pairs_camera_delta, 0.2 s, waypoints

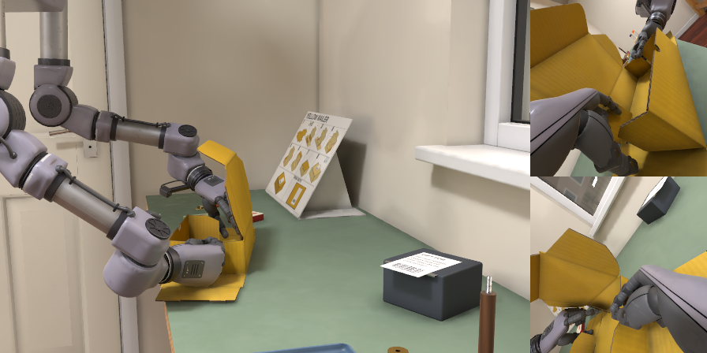R -109 129 1199, 2 -15 99, 98 20 1, 0, tips 13 42 124, 20 48 123, 5 45 63, -12 43 56, -28 40 51. L -74 122 1405, 45 89 2, -47 21 86, 52, tips 15 -2 125, 25 -93 125, 5 -44 74, -11 -40 66, -27 -38 59. Base. Camera 1180, -1 -99 -16

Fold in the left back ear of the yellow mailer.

R: position x=-7 y=+12 z=+1 rotation rx=-0.1 ry=-0.3 rz=+1.6 thumb thumb_x=+4 thumb_y=+15 thumb_z=-6 index index_x=-1 index_y=-10 index_z=-5 middle middle_x=+0 middle_y=+0 middle_z=+0 ring ring_x=+0 ring_y=-1 ring_z=+0 little little_x=+0 little_y=+0 little_z=+0 | L: position x=-21 y=-1 z=+22 rotation rx=-0.3 ry=+2.3 rz=+7.7 grip=+1 thumb thumb_x=+0 thumb_y=+0 thumb_z=+0 index index_x=+0 index_y=-1 index_z=+0 middle middle_x=+0 middle_y=+0 middle_z=+0 ring ring_x=+0 ring_y=+1 ring_z=+0 little little_x=+0 little_y=+0 little_z=-1 | base forward=+0 left=+0 turn_left=+0.0
